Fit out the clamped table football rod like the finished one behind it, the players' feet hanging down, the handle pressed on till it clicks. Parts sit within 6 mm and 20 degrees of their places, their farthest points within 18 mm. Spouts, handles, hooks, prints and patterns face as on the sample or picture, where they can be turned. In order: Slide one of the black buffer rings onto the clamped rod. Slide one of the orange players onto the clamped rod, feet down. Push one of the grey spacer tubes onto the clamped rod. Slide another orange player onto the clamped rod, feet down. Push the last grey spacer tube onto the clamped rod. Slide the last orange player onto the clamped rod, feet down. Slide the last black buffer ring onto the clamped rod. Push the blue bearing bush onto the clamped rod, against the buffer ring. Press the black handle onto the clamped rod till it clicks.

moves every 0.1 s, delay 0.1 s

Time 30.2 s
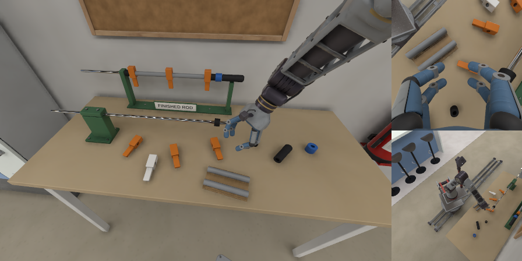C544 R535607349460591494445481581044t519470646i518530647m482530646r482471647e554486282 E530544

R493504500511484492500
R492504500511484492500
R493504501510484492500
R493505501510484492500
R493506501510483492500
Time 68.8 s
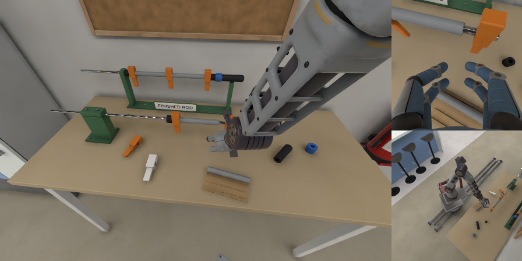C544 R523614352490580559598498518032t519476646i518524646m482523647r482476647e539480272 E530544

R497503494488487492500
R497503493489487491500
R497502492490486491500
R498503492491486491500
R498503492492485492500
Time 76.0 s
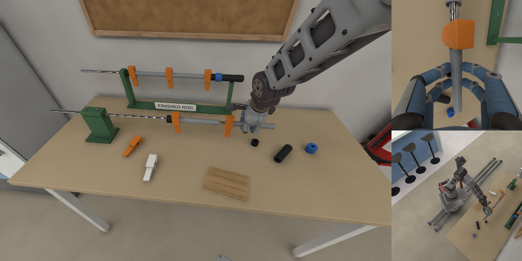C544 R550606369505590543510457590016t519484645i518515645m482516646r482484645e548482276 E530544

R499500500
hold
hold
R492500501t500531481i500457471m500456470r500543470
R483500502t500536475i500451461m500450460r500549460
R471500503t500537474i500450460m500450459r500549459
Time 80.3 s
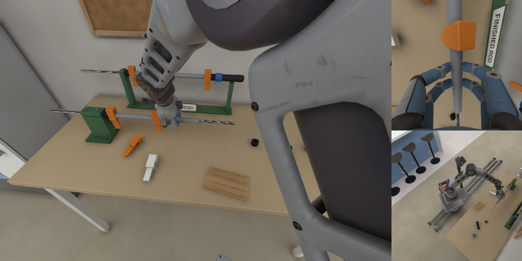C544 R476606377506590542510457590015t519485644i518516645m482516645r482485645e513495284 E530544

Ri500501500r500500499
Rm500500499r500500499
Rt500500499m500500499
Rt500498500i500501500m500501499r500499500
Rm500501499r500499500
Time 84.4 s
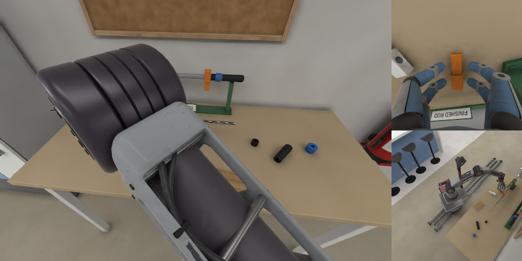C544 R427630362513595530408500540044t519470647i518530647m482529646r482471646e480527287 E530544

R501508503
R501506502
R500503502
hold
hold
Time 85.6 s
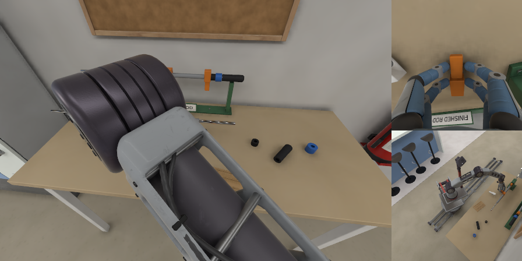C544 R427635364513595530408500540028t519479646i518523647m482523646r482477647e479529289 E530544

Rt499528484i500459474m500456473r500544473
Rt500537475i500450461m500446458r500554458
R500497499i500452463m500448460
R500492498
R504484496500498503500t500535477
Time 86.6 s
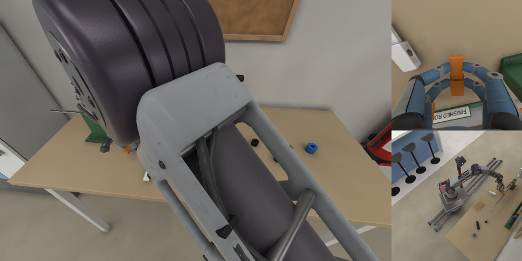C544 R434625360497596529405488530017t519484644i518516644m482521645r482480645e490512285 E530544

R543489488509491514500
R542492489513492512500
R541494490516494509500
R541495491517496506500
R539496492518497504500
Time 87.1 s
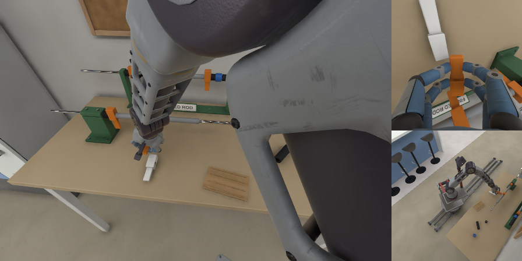C544 R454619354470586542408463510017t519484644i518516644m482520645r482480645e509493278 E530544

R539497493519497502500
R540498494520498501500
R542497494520499501500
R545498496520500501500
R545499496521500499500
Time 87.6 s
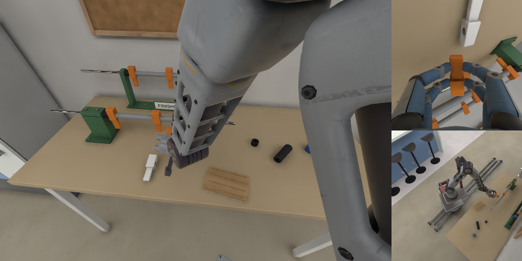C544 R475617351464566566409458493017t519484644i518516644m482520645r482480645e517489277 E530544

R543500497521501496500
R540499498520503494500
R539499499519504492500
R538499500518505490500
R539500501517506488500t500534478i500452464m500448460r500552459
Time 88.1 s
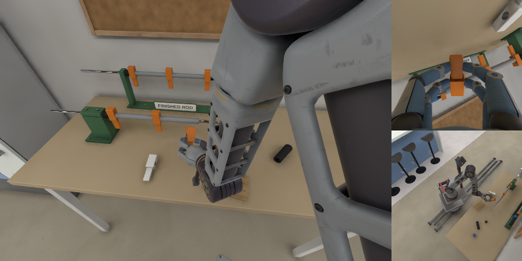C544 R496616351469543585407469482017t519484644i518516644m482520645r482480645e520495287 E530544

R540500502516507488500
R543501503515508487500
R545501505515509487500
R549501507512510489500
R554500510508512493500
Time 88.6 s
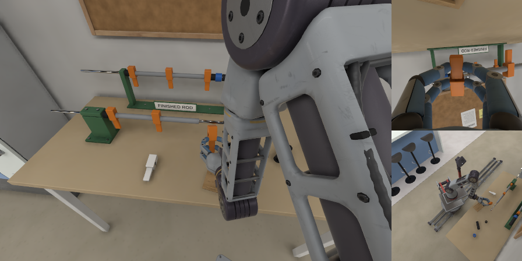C544 R517615352487523597401494488017t519484644i518516644m482521645r482480645e522507300 E530544

R556499514505513497500
R556500517504513500500
R546501521504511501500
R530500524505508501500
R512501521504504500500
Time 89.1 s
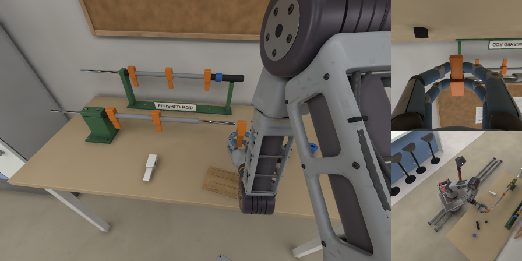C544 R544615359508513599400500508017t519484644i518516644m482521645r482480645e538513308 E530544

R499500512503501500500
R492500504501499500500
hold
hold
hold
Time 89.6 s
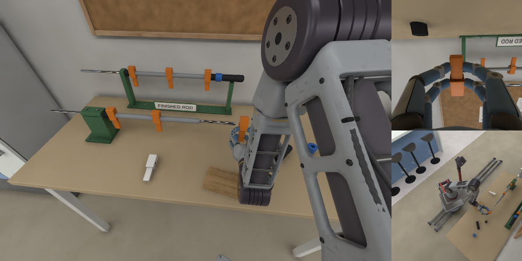C544 R546615365511509599401500511017t519484644i518516644m482521645r482480645e538515310 E530544

hold
R498499500500499500500
R497498500
R495498500
R494499501
R494500501
R494500501
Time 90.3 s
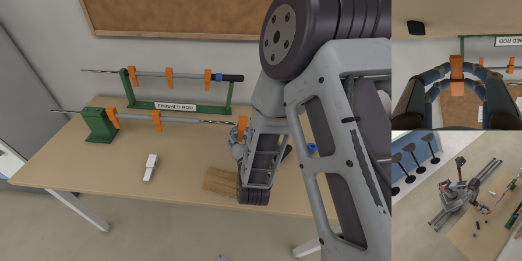C544 R544615365510509599400500510017t519484644i518516644m482521645r482480645e537514310 E530544

R494500500
R494500500
R494500500
R494500501
R494500501
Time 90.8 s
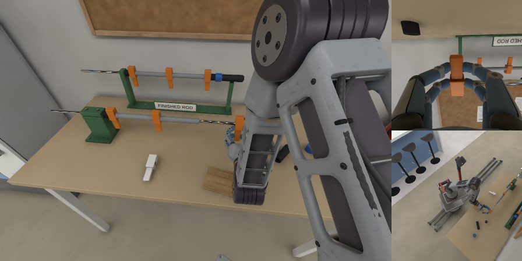C544 R541615366510509599400500510017t519484644i518516644m482520645r482480645e534514309 E530544

R494500500
R494500500
R494500500t499534479m500448459
R494501500
R494501500
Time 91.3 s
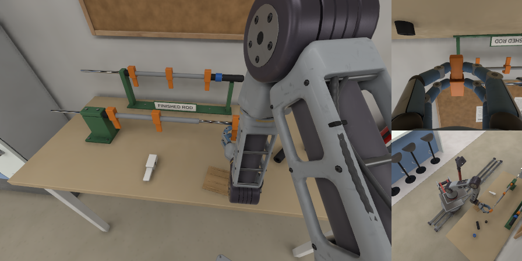C544 R538615366510509599400500510017t519484644i518516644m482520645r482480645e531514308 E530544

R494500500
R494500500
R494500500
R493500500
R494500500
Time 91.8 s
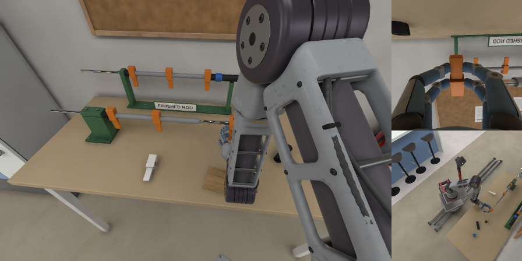C544 R536615366510509599400500510017t518484644i518516644m482520645r482480645e528514308 E530544

R494500500
R494501500
R494501500
R496500500
R497500500
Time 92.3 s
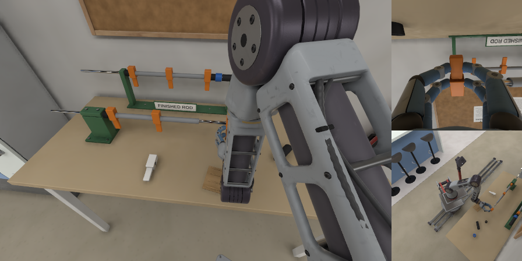C544 R532615367510509599400500510017t518484644i518516644m482520645r482480645e525514307 E530544

hold
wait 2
Rt500518491i500472486m500468484r500532484
Rt501500500i500499500m500499500r500501500
Rt500499500i500500501m500500501r500500501
hold
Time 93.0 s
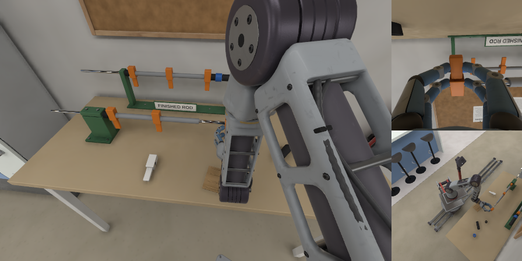C544 R532615367510509599400500510019t518483644i518517645m482521645r482479646e525514307 E530544

Rt500500499i500500499m500500499r500501499
Ri500500499m500500499r500500499
Rt500497500i500502499m500503499r500498499
Ri500502499r500497499
hold
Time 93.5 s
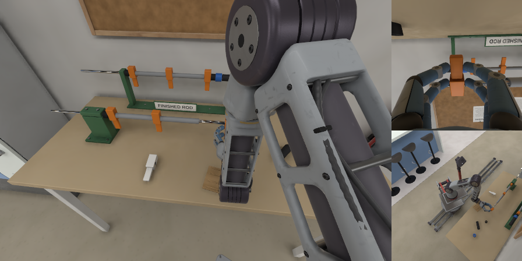C544 R532615367510509599400500510025t518480644i518520645m482524646r482476646e525514307 E530544

Ri500503500m500501500r500499500
R500500498t500497501i500505502m500500501r500499501
R500500494t500496502i500505502m500501501
R499499486499500500500t500500502i500500502m500499501r500501501
R499499477497499500500t500499501i500500501r500500501
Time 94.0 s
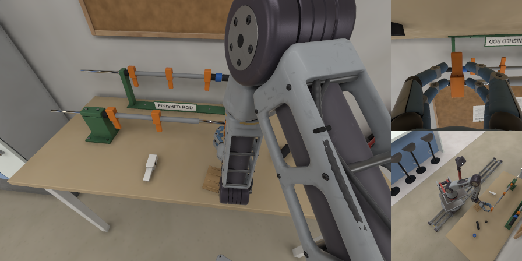C544 R532615365510509599400500510034t518475646i518525646m482526646r482474646e525514307 E530544

R503501476492500501500t500511497i500483495m500483495r500516496
R510507484486501503500t500501500i500499500m500499500r500501500
R516510494481502504500t500503499i500495499m500496499r500504499
R519512499479502505500t500496502i500506502m500505502r500495502
R520510502479502505500i500504501
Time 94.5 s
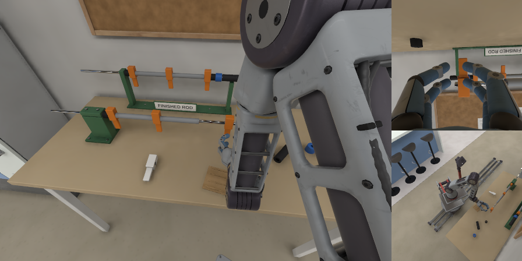C544 R535617357510526596401498511023t518480646i518519645m482520645r482480645e527506301 E530544

R521509505479502506500
R522507507480502506500t500499500
R522506507480501506500
R522505508479500506500
R522503509479499506500
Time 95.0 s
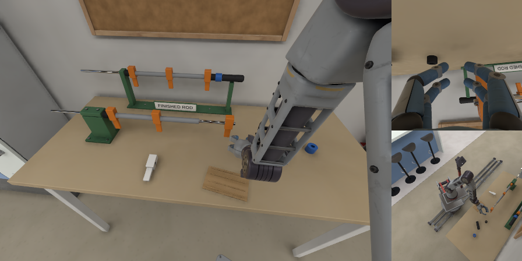C544 R546623359508561579401493515029t518477647i518522646m482522646r482478647e542493291 E530544

R523501510479499504500
R522500510479498503500
R521499511479497501500
R523498512480497498500
R523496514481497497500
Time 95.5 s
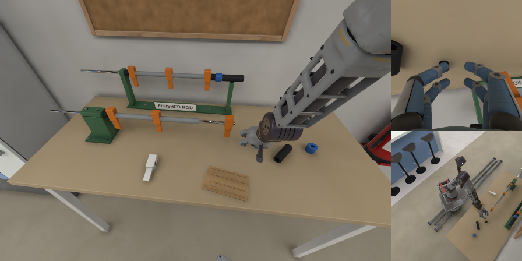C544 R557624364502585553401493515029t518477647i518522646m482522646r482478647e552488285 E530544

R522496515481497498500
R518498514483497500500
R512502510488498500500
R505503505493499500500
hold
